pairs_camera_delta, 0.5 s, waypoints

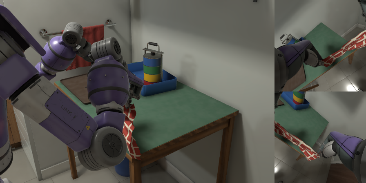R -34 43 945, -8 93 35, 78 -16 61, 0, tips 9 44 124, 17 49 125, 6 45 63, -10 43 55. L -154 -32 1111, -10 92 37, -87 9 -48, 0, tips 15 -38 126, 17 -51 126, 6 -45 63, -10 -43 56. Base. Camera 1461, -2 -90 -43

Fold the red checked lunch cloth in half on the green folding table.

R: position x=+53 y=-66 z=+7 rotation rx=+4.2 ry=+1.9 rz=-4.1 grip=+1 thumb thumb_x=+9 thumb_y=+20 thumb_z=-8 index index_x=+4 index_y=-19 index_z=-9 middle middle_x=+0 middle_y=-1 middle_z=+1 ring ring_x=+0 ring_y=+0 ring_z=+0 | L: position x=+54 y=-66 z=+7 rotation rx=+2.9 ry=+2.4 rz=-5.1 thumb thumb_x=+3 thumb_y=-27 thumb_z=-11 index index_x=+4 index_y=+23 index_z=-11 middle middle_x=+0 middle_y=+1 middle_z=+1 ring ring_x=-1 ring_y=+0 ring_z=+0
